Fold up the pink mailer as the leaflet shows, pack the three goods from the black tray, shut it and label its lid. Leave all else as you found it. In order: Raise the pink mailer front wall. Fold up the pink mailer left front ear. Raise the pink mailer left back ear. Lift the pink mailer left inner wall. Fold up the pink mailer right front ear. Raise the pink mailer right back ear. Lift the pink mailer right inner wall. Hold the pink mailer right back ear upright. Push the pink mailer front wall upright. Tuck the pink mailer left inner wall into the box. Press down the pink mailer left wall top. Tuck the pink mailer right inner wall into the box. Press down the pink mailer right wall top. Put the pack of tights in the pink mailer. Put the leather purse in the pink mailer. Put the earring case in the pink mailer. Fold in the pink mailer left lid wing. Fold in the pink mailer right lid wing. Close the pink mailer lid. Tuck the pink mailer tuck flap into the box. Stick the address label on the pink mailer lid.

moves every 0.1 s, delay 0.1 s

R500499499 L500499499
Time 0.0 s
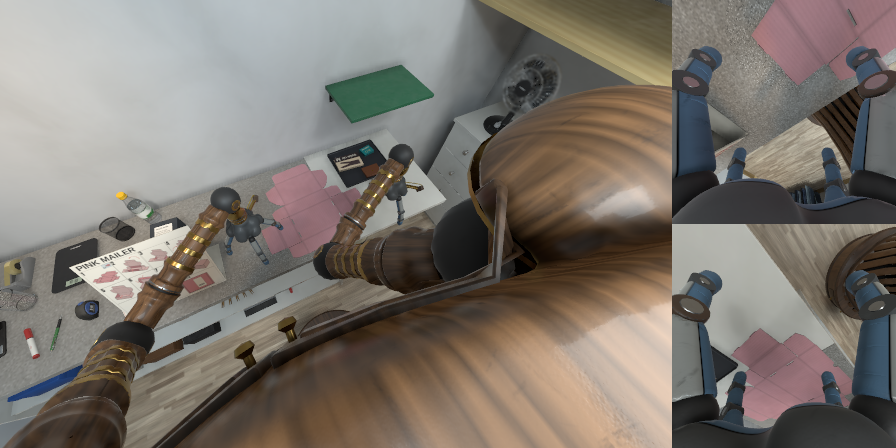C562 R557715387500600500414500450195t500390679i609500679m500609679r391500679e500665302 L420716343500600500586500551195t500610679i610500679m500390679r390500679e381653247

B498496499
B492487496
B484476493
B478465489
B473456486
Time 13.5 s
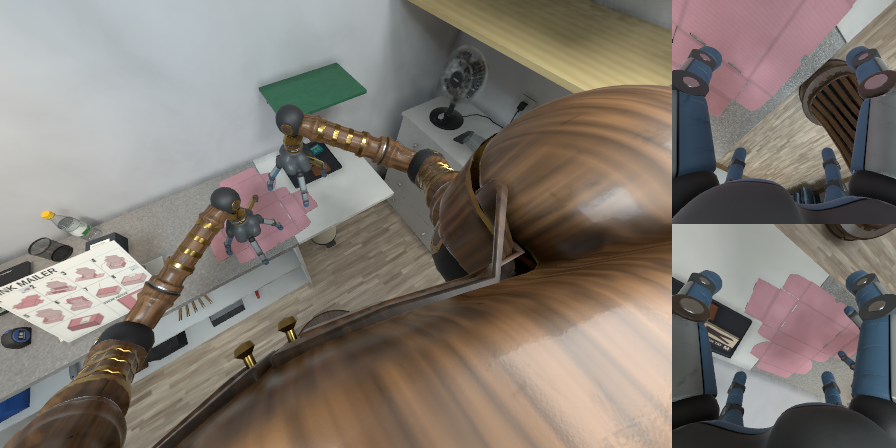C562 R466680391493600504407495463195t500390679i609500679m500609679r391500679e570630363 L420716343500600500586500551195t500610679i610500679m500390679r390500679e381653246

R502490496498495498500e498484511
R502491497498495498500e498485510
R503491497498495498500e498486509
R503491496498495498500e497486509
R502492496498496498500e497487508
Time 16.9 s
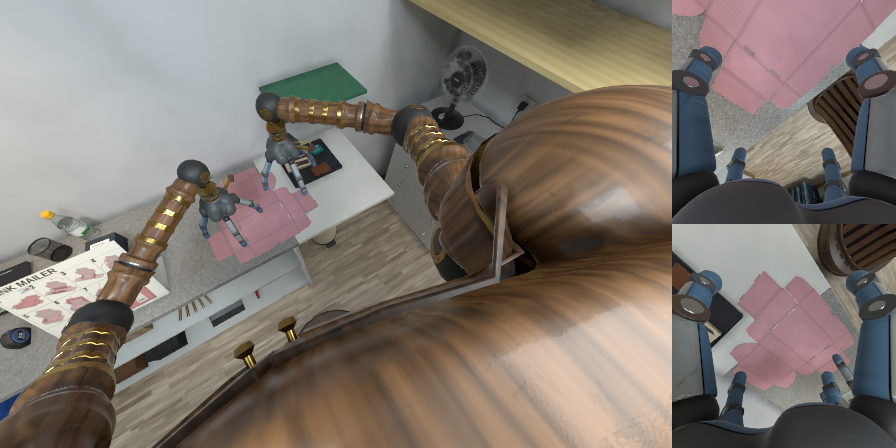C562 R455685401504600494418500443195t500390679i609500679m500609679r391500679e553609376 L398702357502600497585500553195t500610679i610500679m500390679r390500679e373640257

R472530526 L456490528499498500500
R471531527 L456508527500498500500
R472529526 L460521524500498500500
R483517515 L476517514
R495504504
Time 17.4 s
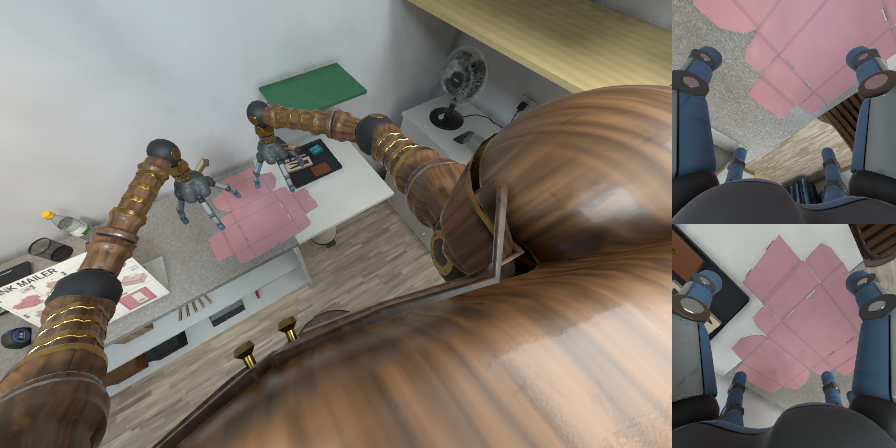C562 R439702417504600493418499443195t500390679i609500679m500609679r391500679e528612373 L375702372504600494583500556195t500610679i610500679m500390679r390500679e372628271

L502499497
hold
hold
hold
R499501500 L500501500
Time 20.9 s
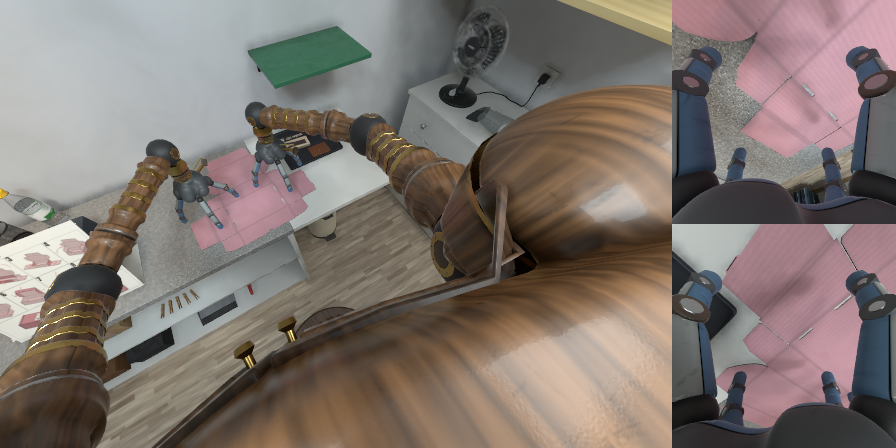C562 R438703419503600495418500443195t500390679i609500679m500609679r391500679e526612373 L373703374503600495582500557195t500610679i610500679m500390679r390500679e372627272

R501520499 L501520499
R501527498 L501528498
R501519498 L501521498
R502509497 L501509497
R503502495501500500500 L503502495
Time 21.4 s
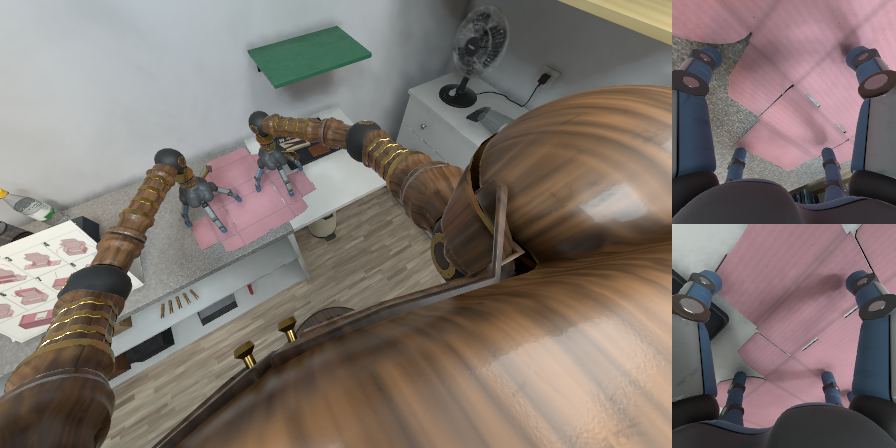C562 R438712418503600494418500443195t500390679i609500679m500609679r390500679e524616370 L373712374504600495582500557195t500610679i610500679m500390679r390500679e375630272

R507501490 L507501490e499501498
R512501482499501499500 L513501481499502499500e496506488
R517500476499503499500r503500501 L518500473499504499500i497500501e496512480
R518500472499503500500 L520500469499505499500i495500502e497514478
R519500472499503500500r505500502 L517500473499504499500
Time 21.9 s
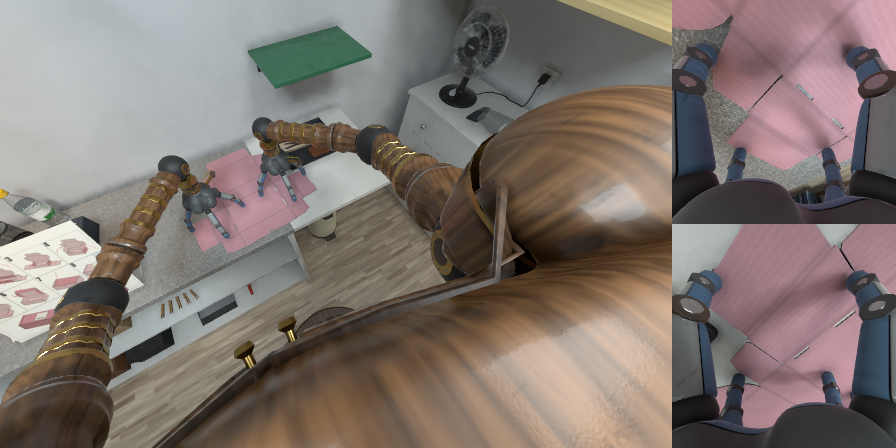C562 R443713412503600496416500445195t500390679i609500679m500609679r387500677e533619370 L378713366503600496584500554195t500610679i614500677m500390679r390500679e373634264

R518500473499503499500r505500502 L511500483i494500502
R515500477499503499500r505500502e515505499 L505500493i495500502
R510500485 L500497498
R505499494 L504489495499503500500i495500502
R501497498r504500502 L516475482500507502500
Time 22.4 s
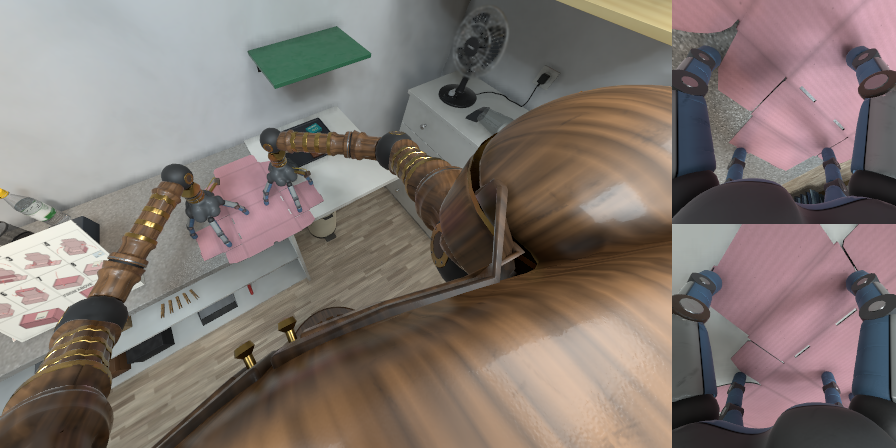C562 R450713400503600496414500449195t500390679i609500679m500609679r390500679e546623370 L382712359503600496586500551195t500610679i610500679m500390679r390500679e371639258

R497493502499497499500 L528470471501514504500i501500500e491500482
R489488508500489500500 L536480467502523507500i503500499e491501481
R483488512501482501500r501500500 L541493467503529508500e493502484
R483495509501477501500r498500499 L542500469503531509500e494501487
R485500504502473501500r497500499 L541501470502532509500e494497490
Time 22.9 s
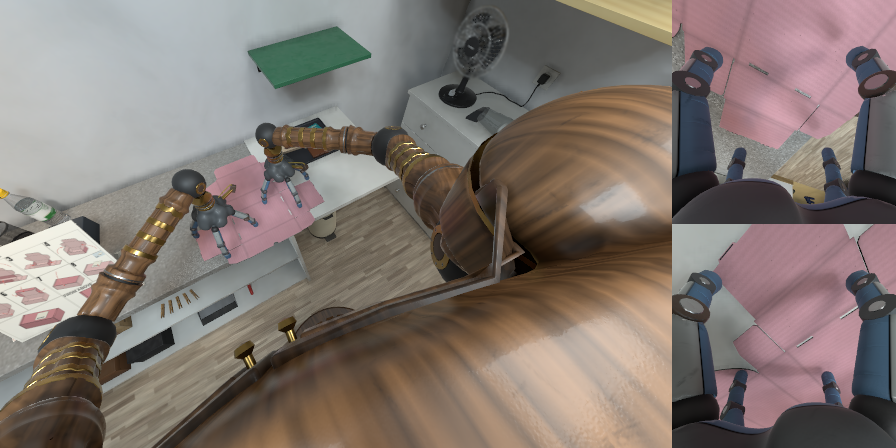C562 R446709403503600496423500437195t500390679i609500679m500609679r393500680e541619372 L397702346492600501598508520195t500610679i609500679m500390679r390500679e367640248

R486503501503472501500r497500499 L541501470502532509500e493495493
R486502501503473501500 L542501469503532509500e492492496
R486502500502473502500 L541501469503531509500e491490500
R489505500502477502500 L540501470503531508500e491488505
R495514500502488501500 L541501470503531508500e492486510
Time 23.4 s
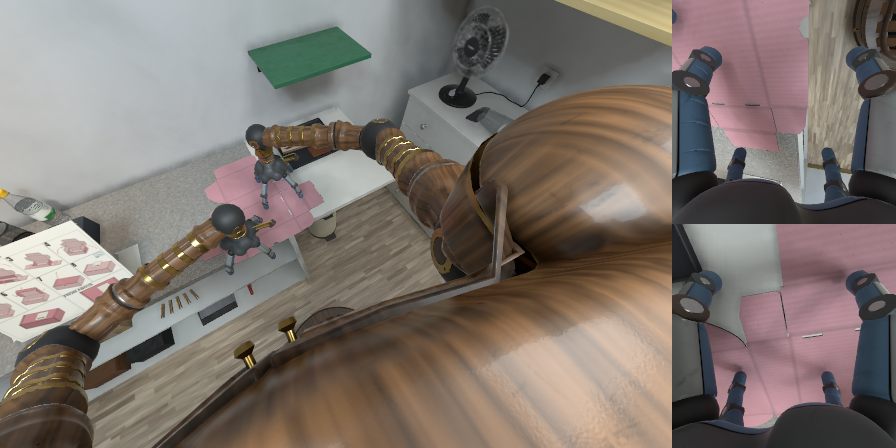C562 R437711405502600502470502405195t500390679i609500679m500609679r390500679e533615373 L422703329478596519586528457195t500610679i610500679m500390679r390500679e362636244

R499516500 L541501470503531509500e495485515
R501511499 L540501470503531509500e498485520
L533502475502526507500e499488519
Rm499497501 L518501487500514503500
hold
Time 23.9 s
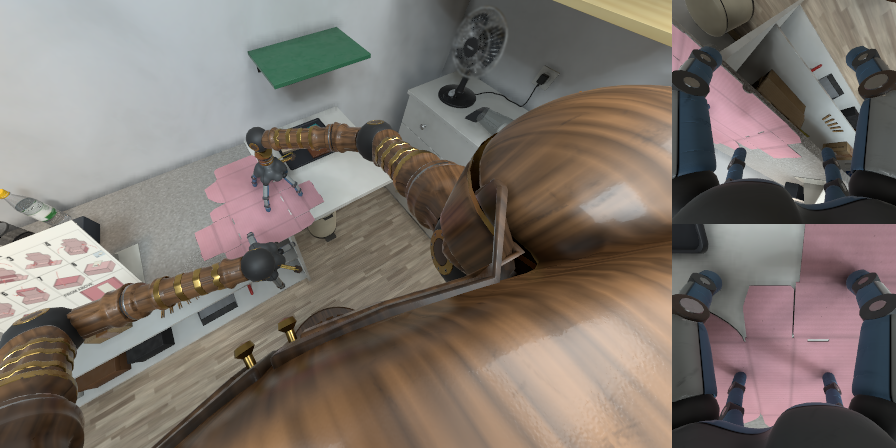C562 R435714406500600501476501403195t500390679i610500679m500612678r390500679e531616373 L440704316478590536549543424195t500610679i610500679m500390679r390500679e360630252

Rm499497502 L499500500
Rm499496502
Rr501499500
Ri498500501m499495502
L500498500
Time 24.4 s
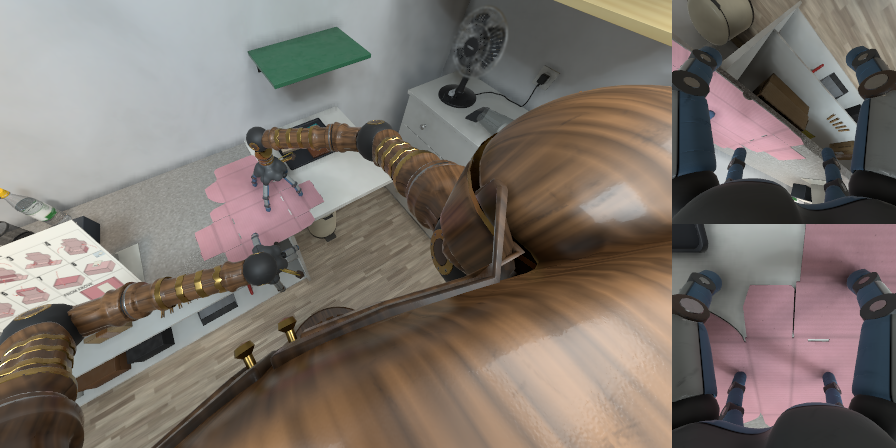C562 R435714406500600500476500403195t500390679i611500678m501611678r390500679e531616373 L441704315479591536546542422195t500610679i610500679m500390679r390500679e360629253

Rm498495502
hold
Ri497501501
Rm498494502
hold
Rr501500501 Lt500486506i492500503m500508504r508500504
Ri497501502r501501501 Lt500447513i478498508m500526510r526499510
Rm498493503 Lt500411505i443496512m499552512r552497512
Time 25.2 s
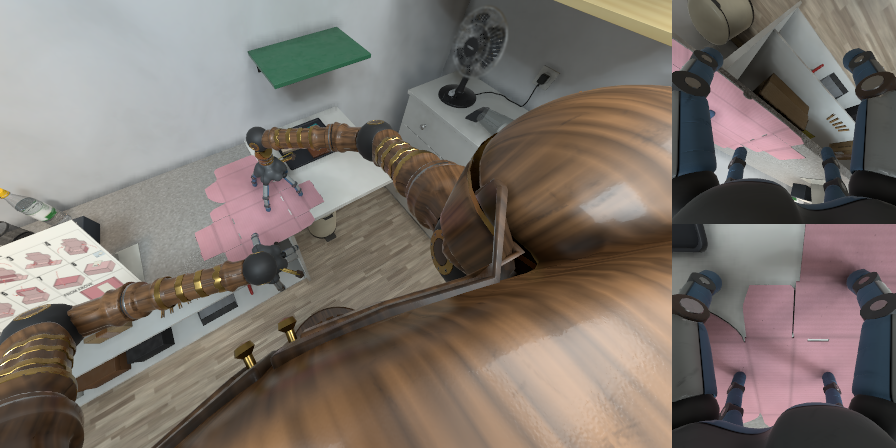C562 R435714406500600500476500403195t500390679i611500678m500611678r390499679e531616373 L441703315479591536546542422187t500601683i606500681m500394681r394500681e360629253

Ri496501502 Lt500390481i433495508m499563507r563497507
Lt500417471i446497502m499554502r554498502
Lt500456477i472499499
Rm498492503 Li493500499m500509499r510499499
Li497500498m500504497r504500497
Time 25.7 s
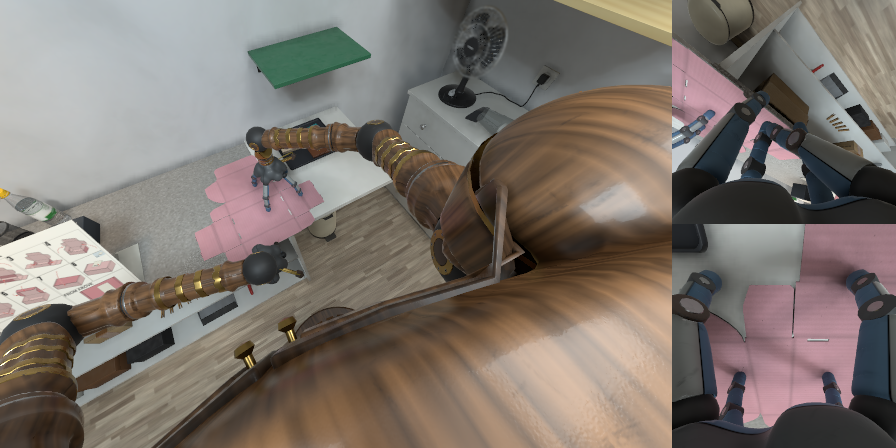C562 R435713406500600500476500403195t500390679i610500679m500611678r390500679e531616373 L441703315479591536546542422000t500477664i536495690m499465691r465497690e360629253

Ri496502501r502501501 Lt500507505i493502486m500509487r511501486
Lt500512508i493504465m501506464r505503464
Rm498491503 Lt500517511i501504452m501499449r498503449
Li508503461m501497455r490502458
Lt500512508i510501477m501502473r489501479
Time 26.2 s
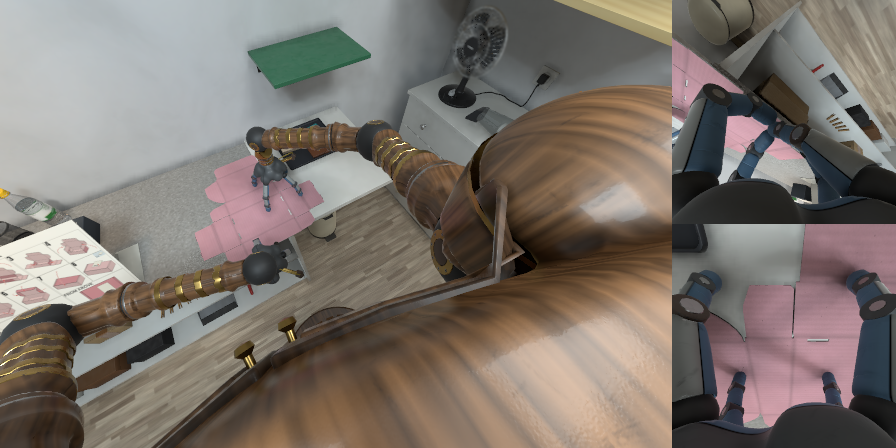C562 R435713406500600500476500403195t500390679i610500679m500611678r390500679e531616373 L441703315479591536546542422000t500488672i526499648m500470650r475500646e360629253

Lt500509505i505501494m500494496r495500494
Rm498490503 Li503500496m500497496r497500498
L500501500m500498496
Ri495502502 L497511506
Rm498490504 L493525514
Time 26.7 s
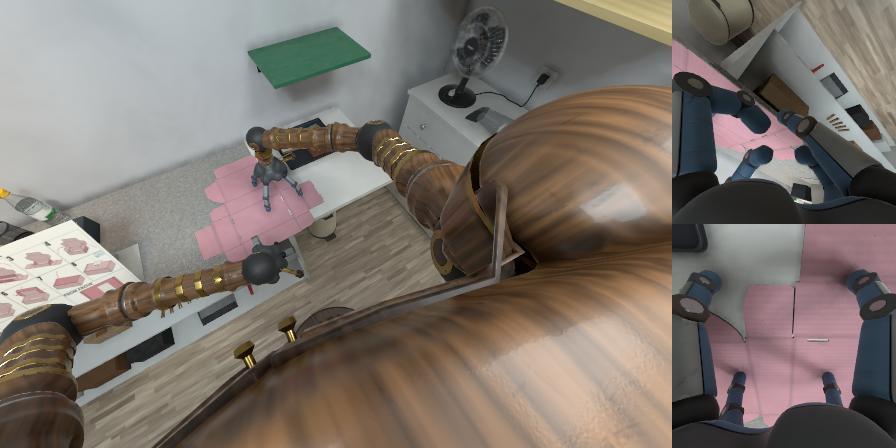C562 R435714406500600500476500403195t500390679i610500679m500611678r390500679e531616373 L441704316479591536546542422014t500500679i534500633m500466632r466500632e360629253

L491532519501499500500e503504500
Rr503502500 L490531521e503503502
Rm498489504 L487522525e501499504
L483511529e499495505
R501508498503501499500r503502501 L485504524e498494505
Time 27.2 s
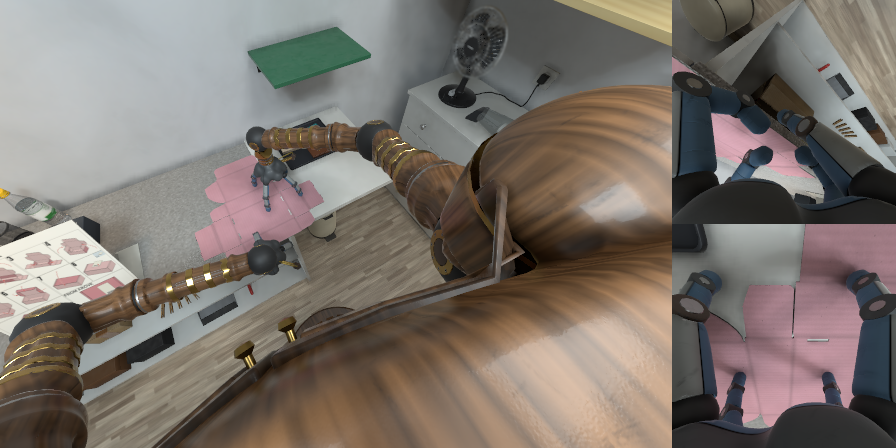C562 R435714406500600500476500403195t500390679i610500679m500611679r390500678e531616373 L434719330478591536547543423014t500500679i534500632m500466632r466500632e362630254

L491500514
Rr503502502 L497495506
L499489503
Ri494502502m498488504 L499485502500501501500t500498499
Rr503502502 L497482503499503501500
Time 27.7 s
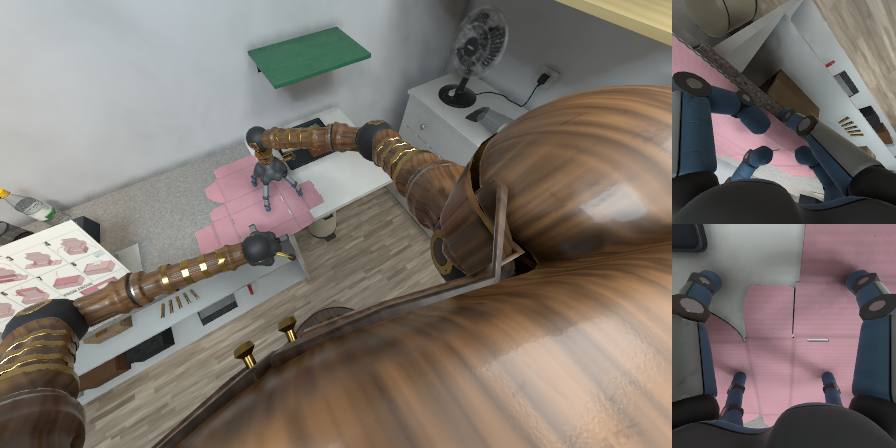C562 R435713406500600500476500403195t500390679i610500679m500610679r390500679e531616373 L431715334478591536546542422017t500503680i534500632m500466632r466500632e360628256

L496479507498506502500t500496498e492481510
L494477510497508502500t500494497e492476514
L491478514496509502500t500493496e492474514
L489480518495510502500t500492495e493472515
Rr504503501 L487483522494511502500t500491495e494471516
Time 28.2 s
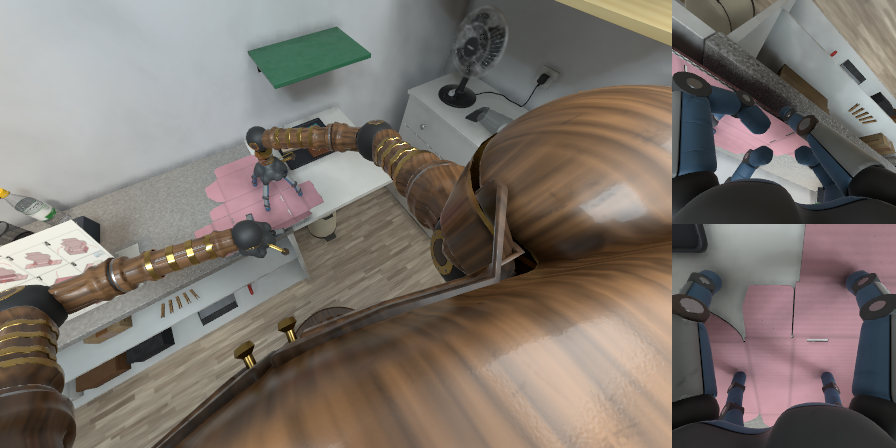C562 R435713406500600500476500403195t500390679i610500679m499610679r390499679e531616373 L428706339480592534534539415019t500504681i534500632m500466632r466500632e357619260

Rm500488504 L486487525493512501500t500490495e495472516
L486493526493513502500e497475516
L485498526494515502500t500492495e500478516
Ri495501502 L486503524495515502500e501480515
L488507522496515503500
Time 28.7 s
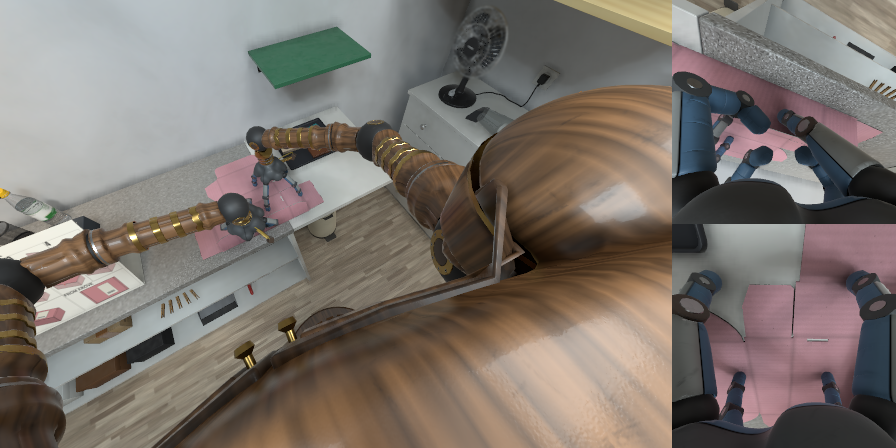C562 R435713406500600500475500403195t500390679i610500679m499610679r390499679e531616373 L420702351484595527510528405014t500500679i534500632m500466632r466500632e355605269

Rm501488503r504504501 L490510517496515503500
L492511513496514502500t500495497
L494508508498512502500
Rm503492503r503502501 L498506504499510502500t500499500
Ri496502502m503494503 L503498497499512503500t500502502
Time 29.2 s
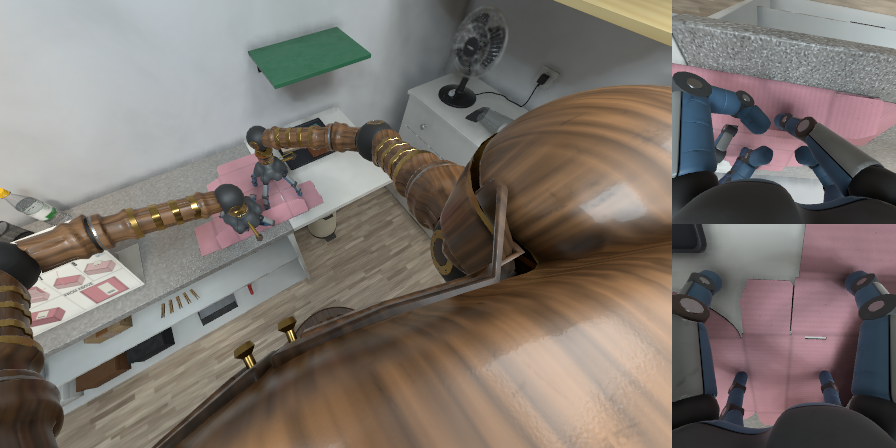C562 R435713406500600499475499403195t500390679i609500679m498605680r392501679e531616373 L416706357486596524485522404008t500494675i534500632m500466632r466500632e356599275

Rm504495503r502502502 L508491489498514503500t500502501e498483505
R502509497i496502502m504496502r501501501 L513489480496515503500t500503502
L515491474495516502500t500504502
Rm504497501r500499500 L518497471494516501500t500504503
Rm505497501 L517503469494515501500t500504502e501492504
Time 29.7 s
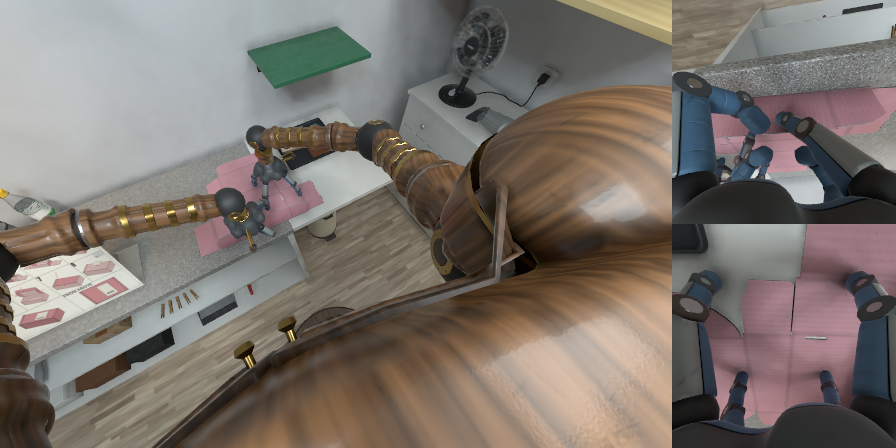C562 R435713406500600499475499403195t500390679i609501680m498606680r392502680e531616372 L422701348488597522459515410012t500497677i534500632m500466632r466500632e355591275

Ri497500501m505498501r499499500 L501505469495513500500t500502501
Rm505499501r499498500 L480504472496511498500
Rm505499500 L468505472497510496500
Rm505500500 L465505472497509496500e478484466
Ri497500500r499497499 L466505472497509497500e480481468
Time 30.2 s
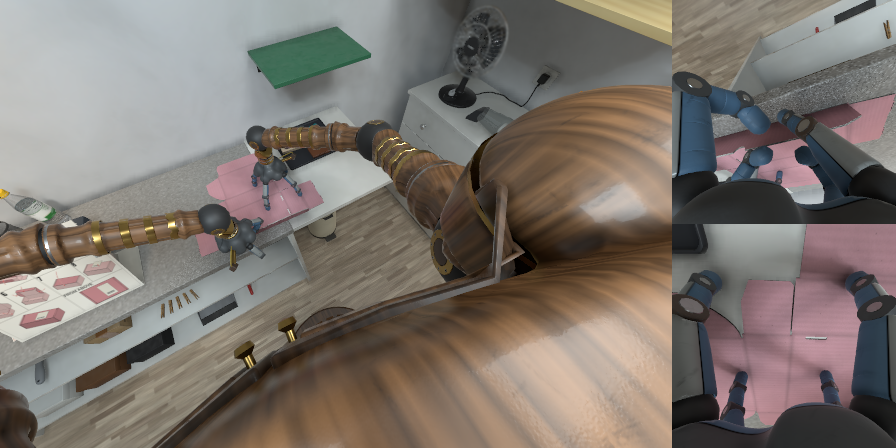C562 R435713406500600499475499403195t500390679i609500679m499606680r392502680e531616373 L416704332495598517440510421014t500500679i534500632m500466632r466500632e349586266

Rm505501499r498498499 L469505474497509497500e484483471
Rm505502499r498498499 L480503482498506498500
Rr498498499 L493500493
Rm504502500
Ri497501501r498498499
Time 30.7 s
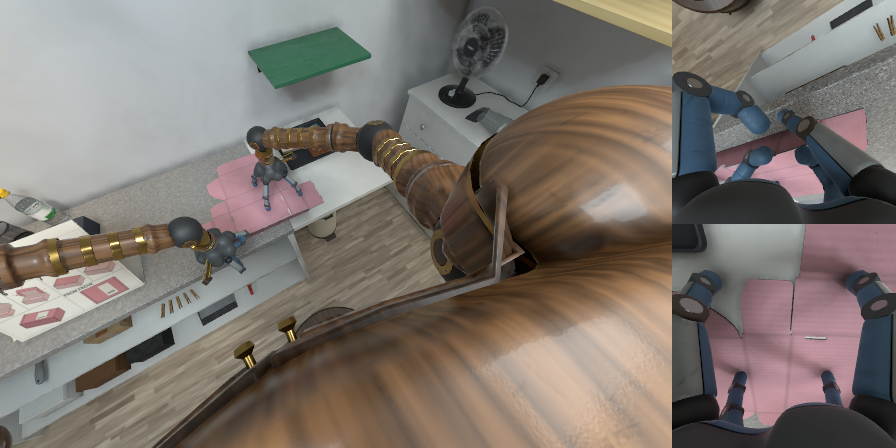C562 R436714406500600500475500403195t500390679i609500678m501608679r391500679e532616373 L405706323500599514432511428014t500500679i534500632m500466632r466500632e342579254

L501500500500500500500
Ri498500502m503501500r498498500
L497500502500501500500
Rr498498500 L488499509500503501500
L481497515500506501500
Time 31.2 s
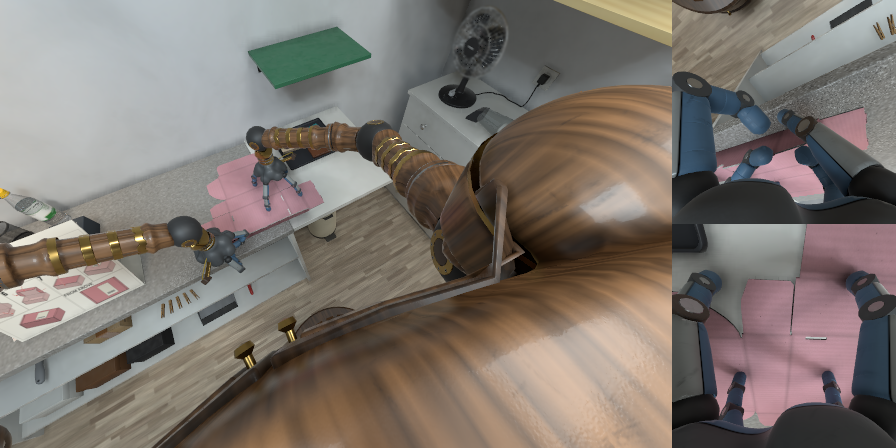C562 R436713406500600500475500403195t500390679i609500679m501609679r390500679e531616373 L404706324500599514431510429014t500500679i534500632m500466632r466500632e341579254

Rm502501499 L482494516502508498500
Rm502502499 L485493515503509496500
L486492515504510495500
L488491519504511496500e500490501
Ri498499500m501502500 L494491527503514500500e506490516
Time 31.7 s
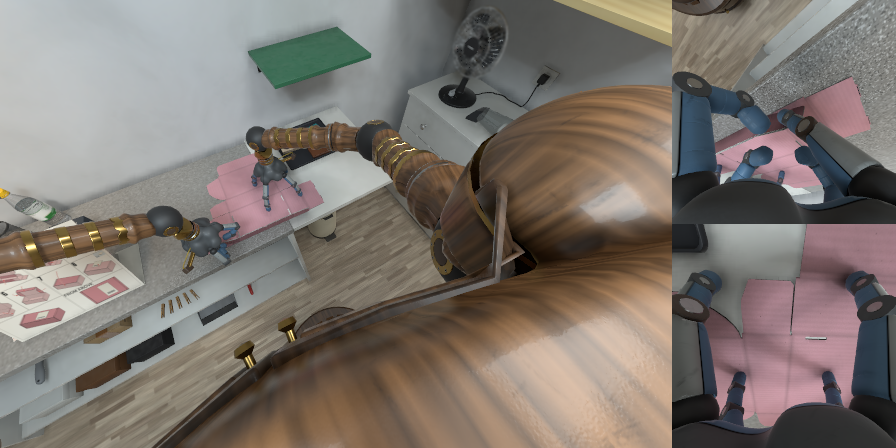C562 R436713406500600500475500403195t500390679i609500679m501609679r390500679e531616373 L395703333508598518421517442015t500500679i534500632m500466632r466500632e340573252

L504490533502514502500e511491527
Rr499499499 L517490531501508501500t500498499e513498529
L527493522e512503525
Ri498499501 L534497512t500497498e512507523
Rm500501500r500499500 L537501503t500497498e511508520
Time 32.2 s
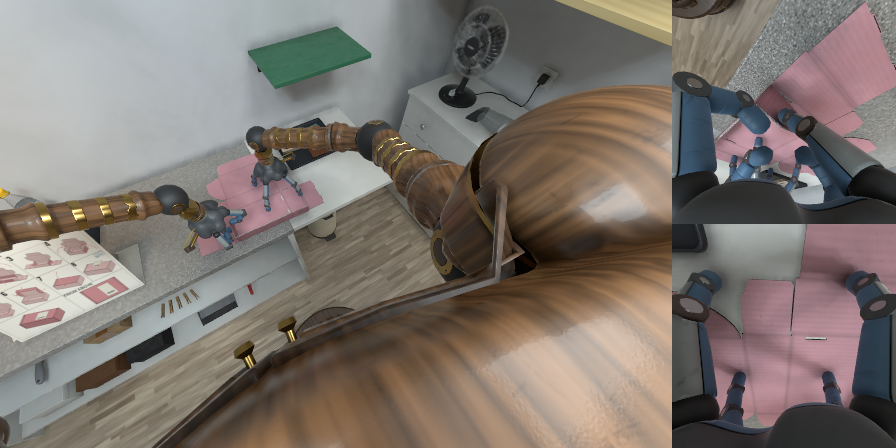C562 R436714406500600500476500403195t500390679i609500679m501610679r390500678e531616372 L402699347510598519412517455016t500502680i534500632m500466632r466500632e345570263

L537507493t500497498e510511517
Rm500501499 L530509489
Ri499499501 L516505493
Rr501500501 L499500500
L480495510
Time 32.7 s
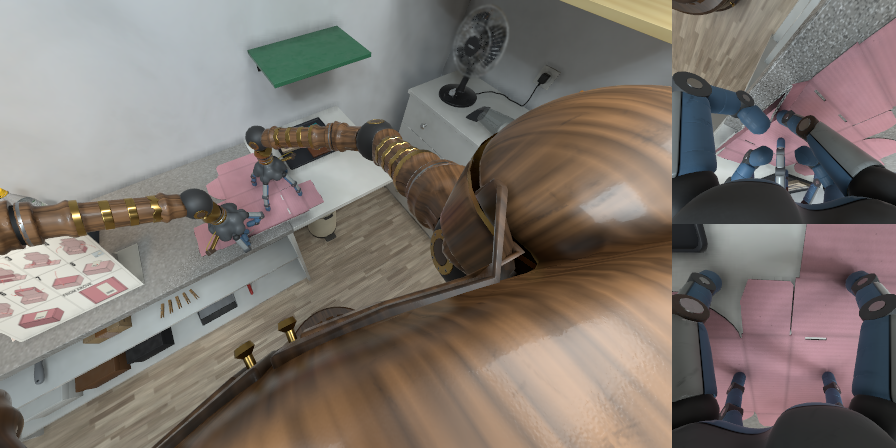C562 R435713406500600500476500403195t500390679i609500679m501610678r389499678e531616373 L415701345510598519412517455013t500499678i534500632m500466632r466500632e349573269

L467493515
L463496511t500501501e496494493
Rm499500501r501500501 L462500504499500501500
L460500497497500502500t500501501
Ri499498500 L459499497496499502500
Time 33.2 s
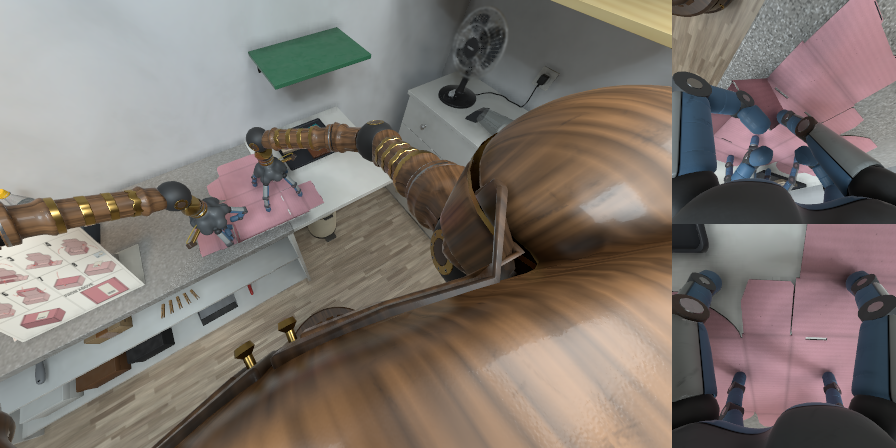C562 R436714406500600500476500403195t500390679i609501679m501611678r390500679e531616372 L397700350509598517412516455014t500500679i534500632m500466632r466500632e347571266

L460500508496499502500e501500502
Ri500498500m499499500r502500500 L464503520495500503500
L467504527494500503500
L469506531495500503500
L471508532496500503500e519518529
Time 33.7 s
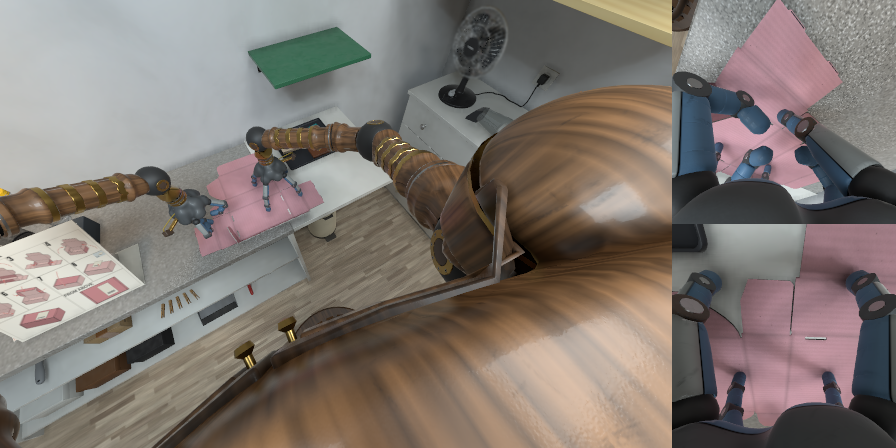C562 R436714406500600500476500403195t500390679i610500679m501610679r390499678e531616372 L376702358505600508412508453014t500500679i534500632m500466632r466500632e348572267

Rr502501501 L474511533496499504500
L478513535496499504500
Rm498499501 L484514530496500503500
L492508516
hold
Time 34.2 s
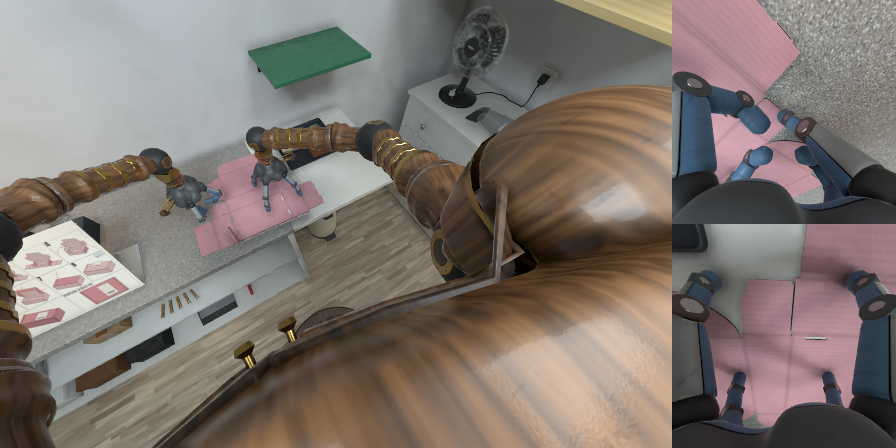C562 R436714406500600500476500403195t500390679i610500679m501610679r390500678e531616372 L363708374502600499412501453014t500500679i534500632m500466632r466500632e360585282

Rm497498501
hold
Ri500498500r503501502
hold
L502500500
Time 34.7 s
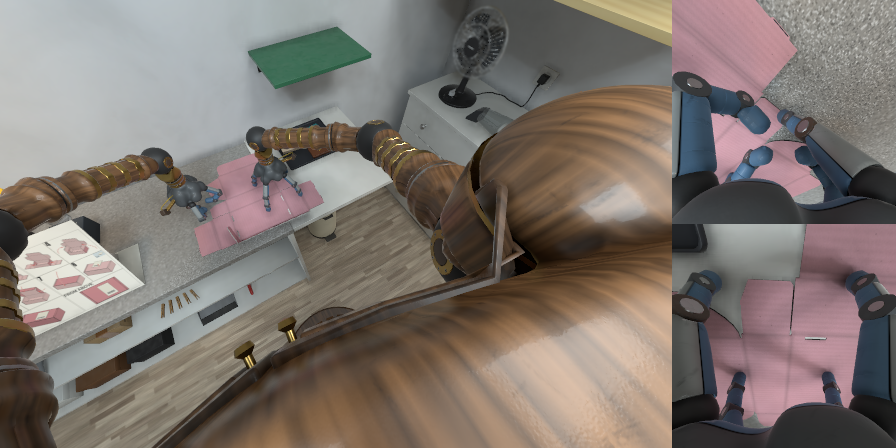C562 R436714406500600500476500403195t500390679i609500679m500610679r390500679e531616372 L363708375500600500412500453014t500500679i534500632m500466632r466500632e361585284

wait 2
Rr504501501
hold
L501500499
Rm497498500r504502501 L501506498
L500513498500499501500
L500513499e508511506
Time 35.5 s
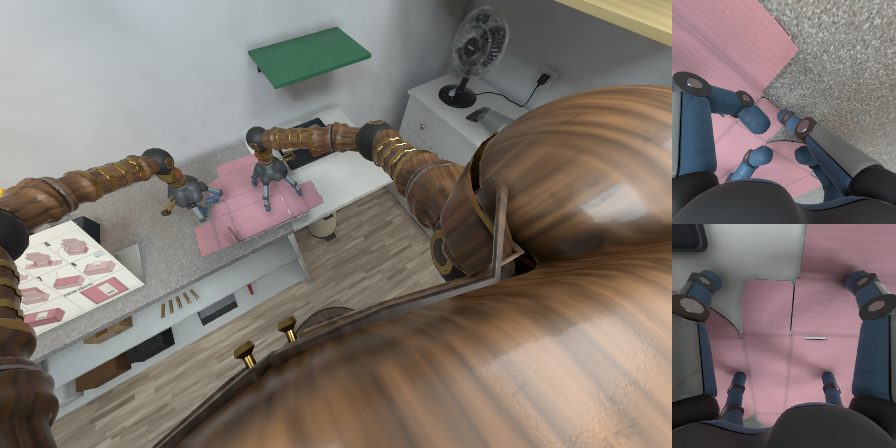C562 R436714406500600500476500403195t500390679i610500679m500610679r390500679e531616372 L363709375500600500412500453014t500500679i534500632m500466632r466500632e361586284

Ri500498500 L501508499e507507507
L503503501500500500500
Rm496497502 L507501503
L510500504
L510500504
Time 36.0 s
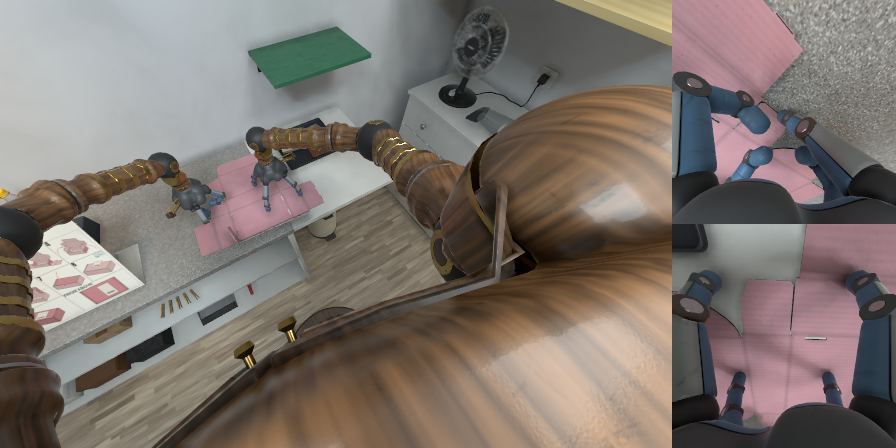C562 R436713406500600500476500403195t500390679i610500679m500610678r390500678e531616372 L365713375500600500412500452014t500500679i534500632m500466632r466500632e363588286

L509494504499500502500
Rr505502502 L508486503497500504500t500499499
L510481504495500508500
Rm496497501 L513480505494500512500t500495497e524483527
L516480507493500514500t500493496e530489530
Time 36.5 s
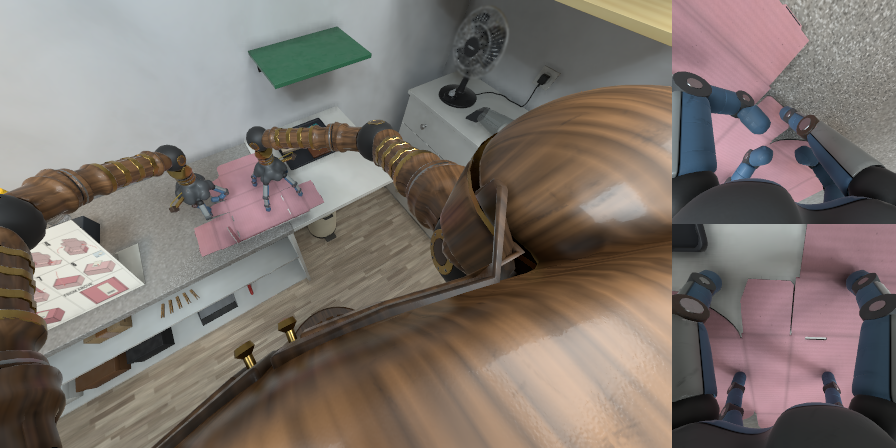C562 R436713406500600500476500403195t500390679i610500679m500610679r390500679e532616373 L369707377490599495413489452021t500506682i534500632m500466632r466500632e369582293

L517481509492500514500e533501528
L520484510492500514500t500491495e538506529
Rr505503502 L521487510492501514500e541511528
Ri500498500 L508497503498501504500t500491495e512514507
L491508493505500492500t500491495e477513482
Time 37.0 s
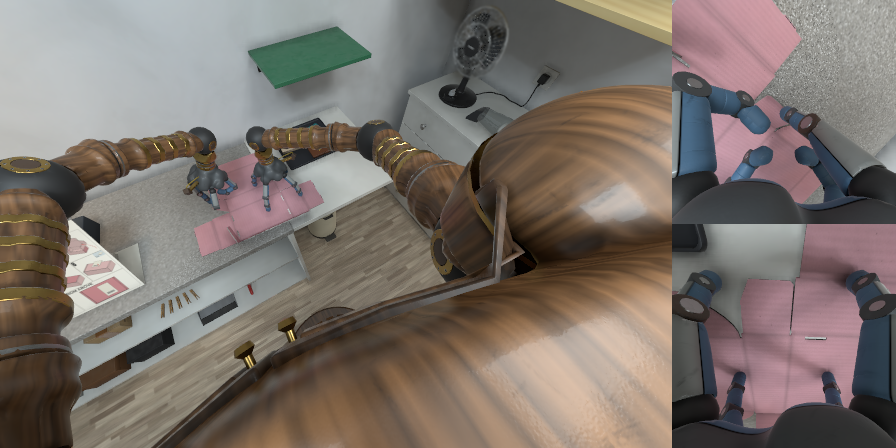C562 R435713406500600500476500403195t500390679i610500679m500610679r390500679e531616372 L376698381466592482419462456020t500506681i534500632m500466632r466500632e381582303

L479515487508500485500e462513468
Rm497496502r506502503 L479516487509500482500t500490495e463515466
L480513487510500482500t500490495e464515463
L481508488509500483500t500491495
L486503492506500489500t500498499
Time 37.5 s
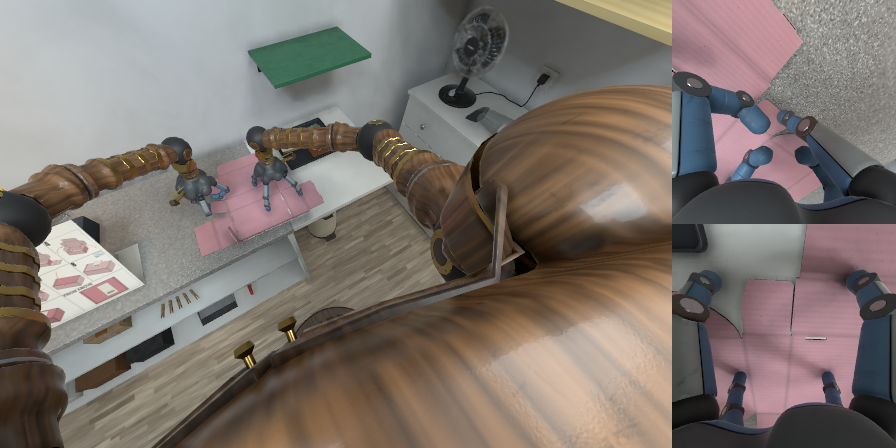C562 R436713406500600500476500403195t500390679i610500679m500610679r390500679e532616373 L367705377490599494413488453011t500497677i534500632m500466632r466500632e365586288

L494501496t500505503
Lt500507504
Rr505502501
hold
hold
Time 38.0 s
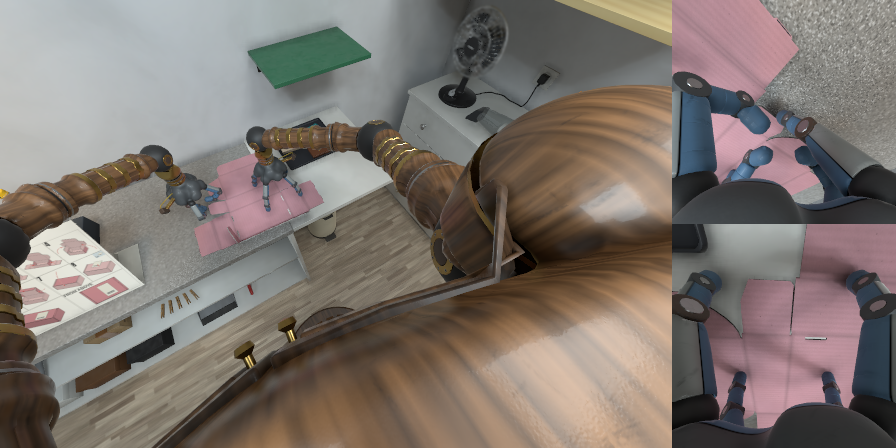C562 R436713406500600500476500403195t500390679i610500679m500610679r390500679e531616372 L364706375500600499412499452014t500500679i534500632m500466632r466500632e359589281

Rm496496501 L500499499
Ri500498501 L499499498
hold
hold
hold
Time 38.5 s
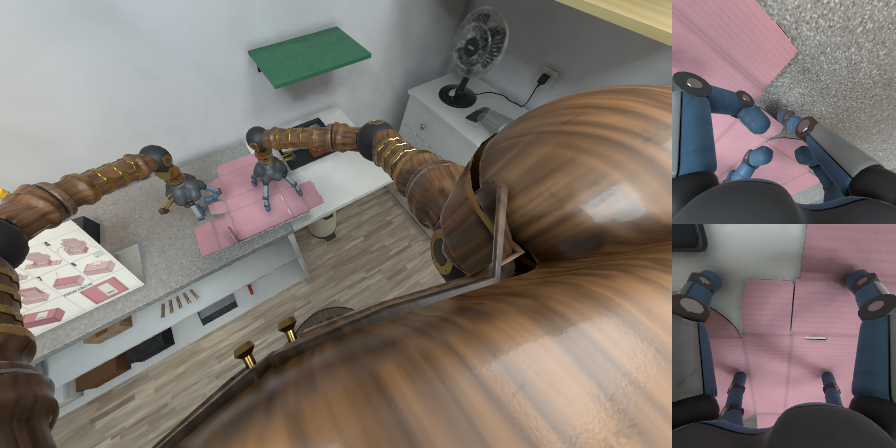C562 R436713406500600500476500403195t500390679i610500679m500610679r390500679e531616372 L363706374499600499412499452014t500500679i534500632m500466632r466500632e359589281

Ri499499500 L500507499504500493500
L498514498508500486500
L495518496509499483500
L496517497509499483500e498533481
Rm497495502 L503511501509500484500
